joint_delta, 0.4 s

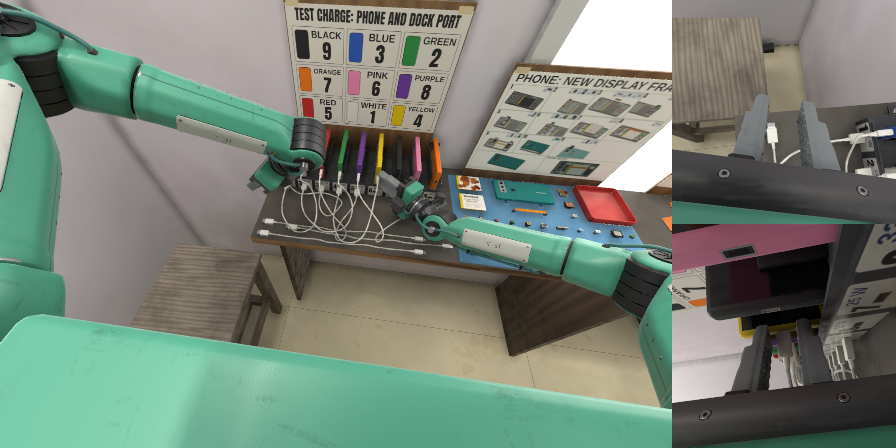R joints 60 36 -95 87 -89 -26 -114, 702 -45 81, 69 72 0, 0 0 -100, 22. L joints 104 30 -120 111 -107 104 -26, 558 259 177, 19 68 -71, 97 -25 2, 25. Torso joints 649. Base. Camera 129 10 631, 58 8 -81, 14 -99 0

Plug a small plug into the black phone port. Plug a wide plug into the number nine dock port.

R515550500560550564493500 B500500500
